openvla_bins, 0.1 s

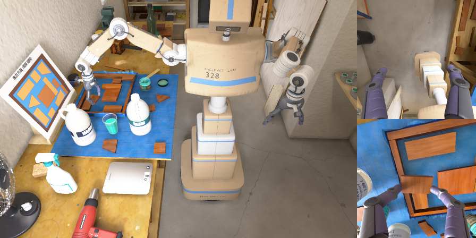R -485 -121 1449, 3 70 72, 26 -70 67, 60, tips 0 -39 146, 0 37 146. L 440 14 1041, 3 69 72, -100 1 3, 126, tips 0 75 146, 0 -74 147. Base. Camera 1056, -3 -69 -72

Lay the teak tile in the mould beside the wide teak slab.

127 128 135 127 120 120 92 128 128 128 128 128 128 128 128 128 128 128 128 255 128 128 128 128 128 128 128 128 128
